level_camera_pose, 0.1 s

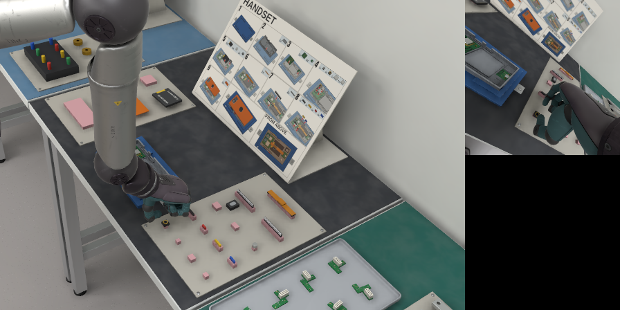R -69 942 909, 0 100 0, 82 0 58, 11, tips 18 29 106, 18 65 108, 7 43 74, -10 40 66, -21 39 60. Base. Camera 979, 5 64 76, 100 -7 0
R483736477500600500582500558011t500500500i500500500m500500500r500500500l500500500 B500500500

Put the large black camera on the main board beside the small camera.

R482739477500600500582500558011
